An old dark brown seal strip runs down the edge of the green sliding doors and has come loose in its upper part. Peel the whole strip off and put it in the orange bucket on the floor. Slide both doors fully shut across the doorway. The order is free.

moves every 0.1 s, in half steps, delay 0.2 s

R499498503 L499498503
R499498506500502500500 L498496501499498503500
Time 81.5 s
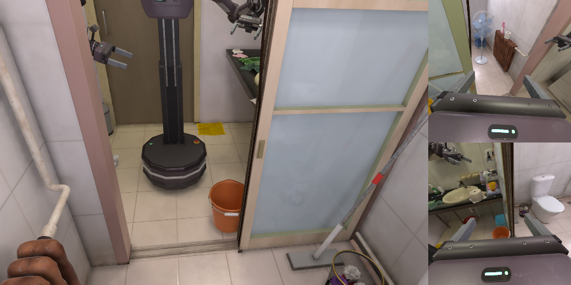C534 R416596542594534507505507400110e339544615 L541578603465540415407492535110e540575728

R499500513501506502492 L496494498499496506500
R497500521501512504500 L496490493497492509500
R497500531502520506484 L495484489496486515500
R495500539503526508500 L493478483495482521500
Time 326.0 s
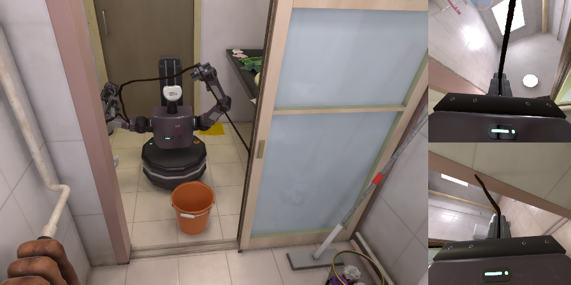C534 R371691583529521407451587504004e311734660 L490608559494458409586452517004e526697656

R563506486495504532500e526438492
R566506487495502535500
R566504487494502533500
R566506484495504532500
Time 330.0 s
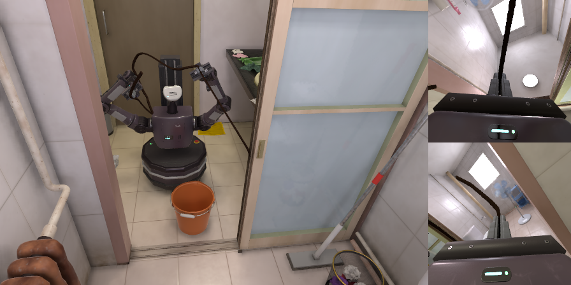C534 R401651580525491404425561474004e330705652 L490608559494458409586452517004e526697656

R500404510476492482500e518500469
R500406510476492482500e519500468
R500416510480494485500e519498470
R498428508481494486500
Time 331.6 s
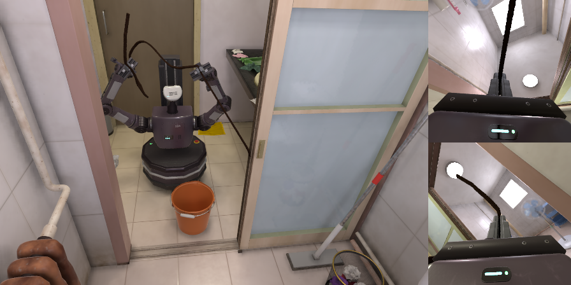C534 R401615583528457414443564449004e336704643 L490608559494458409586452517004e526697656

hold
hold
hold
hold
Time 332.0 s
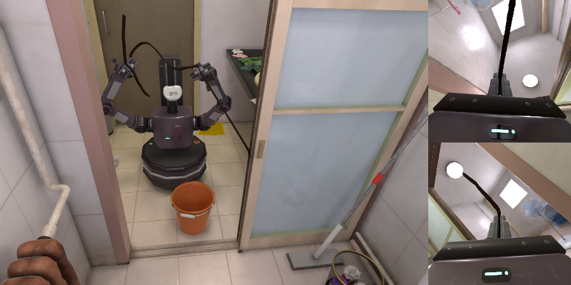C534 R401615583528457414443564449004e336704643 L490608559494458409586452517004e526697656

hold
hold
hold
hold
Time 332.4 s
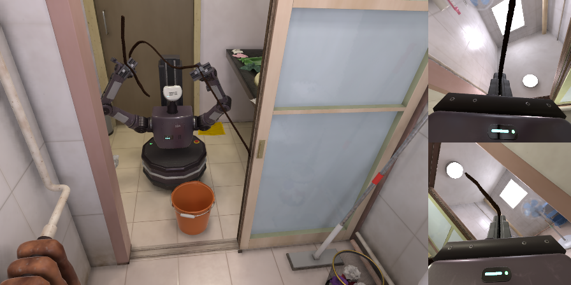C534 R401615583528457414443564449004e336704643 L490608559494458409586452517004e526697656

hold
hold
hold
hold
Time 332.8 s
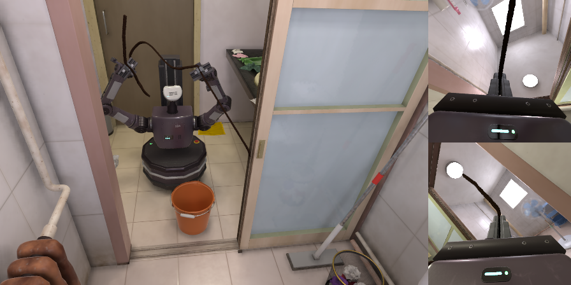C534 R401615583528457414443564449004e336704643 L490608559494458409586452517004e526697656

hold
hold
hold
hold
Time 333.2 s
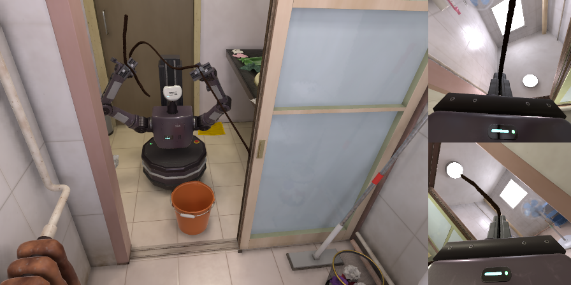C534 R401615583528457414443564449004e336704643 L490608559494458409586452517004e526697656

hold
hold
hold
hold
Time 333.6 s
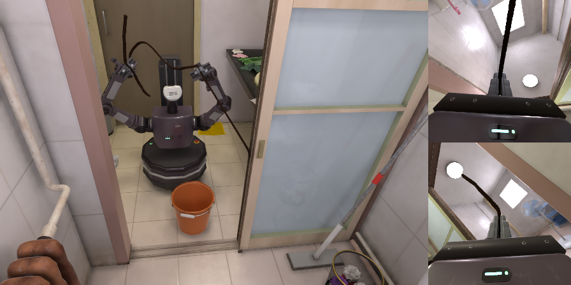C534 R401615583528457414443564449004e336704643 L490608559494458409586452517004e526697656

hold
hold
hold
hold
